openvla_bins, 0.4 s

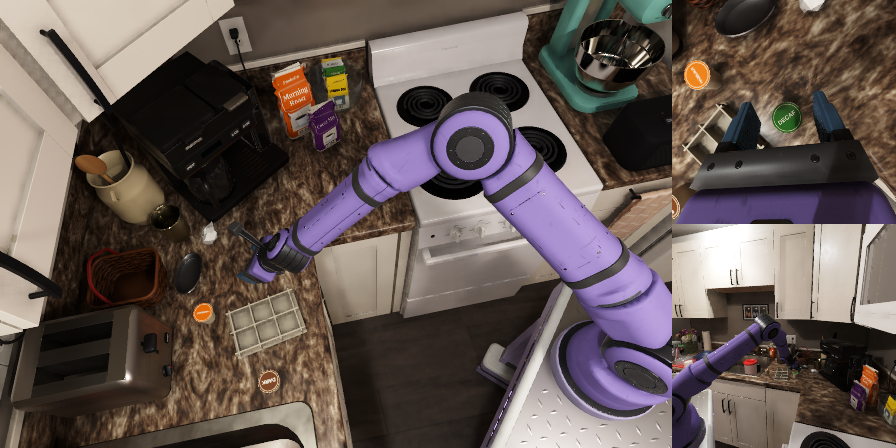R -200 95 973, -57 21 80, 32 -83 45, 66. Camera 950, -8 -50 -86

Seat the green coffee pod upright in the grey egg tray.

128 136 141 128 128 128 179
